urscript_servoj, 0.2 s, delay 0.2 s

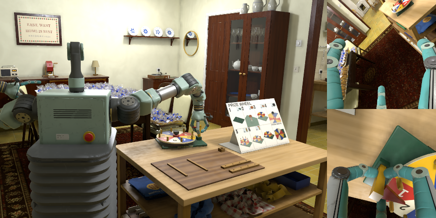R joints -57 125 15 58 -70 72 42, 480 -647 61, 4 -8 -100, -18 98 -8, 14, tips 0 -16 133, 12 7 133, -13 7 132. L joints 32 59 12 106 -93 102 -166, 437 310 297, 39 -85 -35, -92 -33 -21, 142, tips 0 82 147, 71 -41 147, -71 -41 147. Torso joints 298. Base. Camera -1226 -270 572, 97 -9 -20, -8 -100 2
servoj([-1.0020, 2.1886, 0.2596, 1.0073, -1.2151, 1.2578, 0.7258]) # right
rq_move(230) # right
set_thumb([0.000, -0.016, 0.133]) # right
set_index([0.012, 0.007, 0.133]) # right
set_middle([-0.013, 0.007, 0.132]) # right
servoj([0.5648, 1.0345, 0.2047, 1.8489, -1.6294, 1.7783, -2.8897]) # left
rq_move(0) # left
set_thumb([0.000, 0.082, 0.147]) # left
set_index([0.071, -0.041, 0.147]) # left
set_middle([-0.071, -0.041, 0.147]) # left
set_torso([0.298])
set_base([0.000, 0.000, 0.0000])

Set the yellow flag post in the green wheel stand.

servoj([-1.0408, 2.1847, 0.2733, 1.0038, -1.2023, 1.2253, 0.7357]) # right
rq_move(255) # right
set_thumb([0.000, -0.014, 0.132]) # right
set_index([0.008, 0.005, 0.130]) # right
set_middle([-0.009, 0.006, 0.130]) # right
